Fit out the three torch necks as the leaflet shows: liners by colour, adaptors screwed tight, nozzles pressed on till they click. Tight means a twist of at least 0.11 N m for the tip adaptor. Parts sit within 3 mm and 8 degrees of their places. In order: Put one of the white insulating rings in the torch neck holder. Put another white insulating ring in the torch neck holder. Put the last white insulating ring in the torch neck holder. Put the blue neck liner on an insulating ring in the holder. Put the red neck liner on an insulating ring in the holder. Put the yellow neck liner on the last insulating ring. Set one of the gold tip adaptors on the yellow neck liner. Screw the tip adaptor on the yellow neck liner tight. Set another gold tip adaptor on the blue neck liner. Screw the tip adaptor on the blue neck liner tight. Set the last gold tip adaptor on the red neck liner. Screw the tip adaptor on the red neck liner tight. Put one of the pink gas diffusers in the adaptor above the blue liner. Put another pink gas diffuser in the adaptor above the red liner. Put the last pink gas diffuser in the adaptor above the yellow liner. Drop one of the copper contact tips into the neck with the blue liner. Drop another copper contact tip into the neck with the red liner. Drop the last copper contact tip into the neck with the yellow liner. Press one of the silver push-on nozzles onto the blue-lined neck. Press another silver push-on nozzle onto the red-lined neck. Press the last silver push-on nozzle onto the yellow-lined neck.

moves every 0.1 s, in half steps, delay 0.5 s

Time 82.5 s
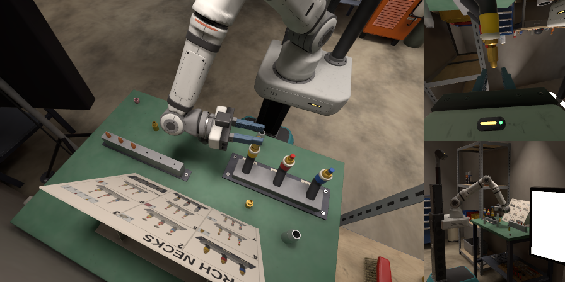C558 R534601322598503480520500598032e519525366

R501504506498468523500
R500504507495468524500
R500504507495468524500
R500504507495468524500
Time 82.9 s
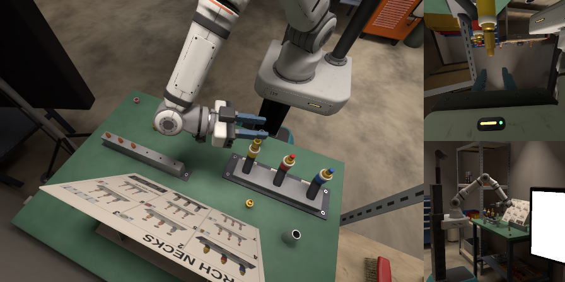C558 R534599323598518501499500600035e524522364

R498504506493468522500
R496504505492468521500
R496502505489468522500
R499502504489468522500
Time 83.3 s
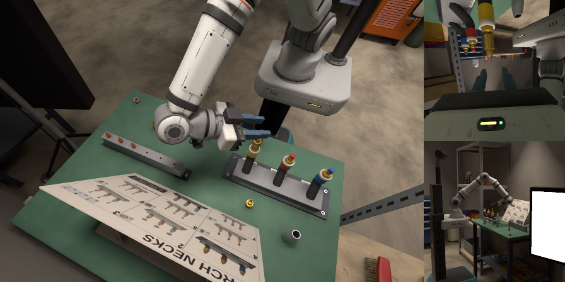C558 R534600324591535522476500597035e530519361

R498502503487470520500
R498504503486470519500
R496504502486468519500
R496502502486468519500
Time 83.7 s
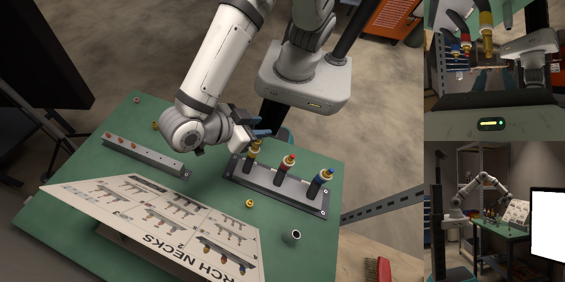C558 R533600326577550539455500589035e536517359

R496502499484468518500
R494502501481468516500
R497502500482468514500
R496500499480470513500
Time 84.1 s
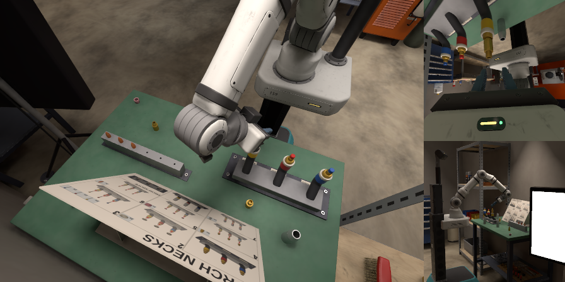C558 R533601326559564549436500577035e543512359

R497502498480468513500
R495502496479468512500
R497502498479468512500
R495500496477470510500
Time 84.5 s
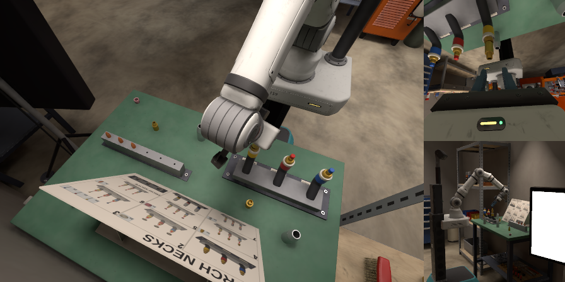C558 R532602326539576552420500560035e550507361

R498500496477468508500
R499500494478468506500
R499502494476468505500
R499502494476470505500
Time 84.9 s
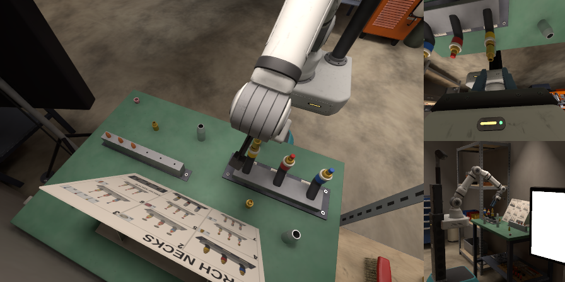C558 R531602326521586547409500541035e556502366

R499500494476470502500
R500500493476468502500
R500500493476468499500
R502502494476468499500
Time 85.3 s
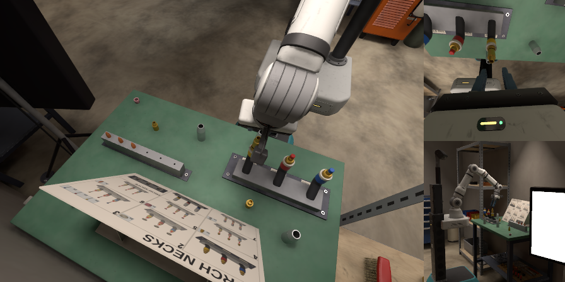C558 R531603325507593535402500519035e561497372

R502502494477470498500
R502506494478470496500
R501512496481474496500
R501518496485480496500
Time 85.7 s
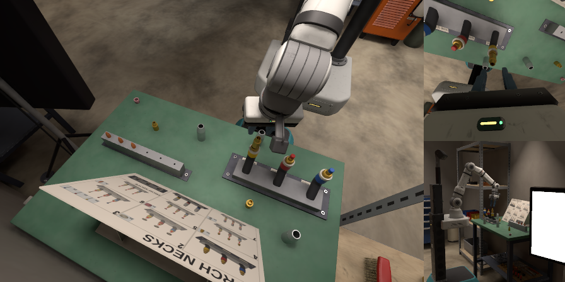C558 R531603323500598520400500497035e565494380

R501514498491490498500
hold
R500500500498500499500
hold
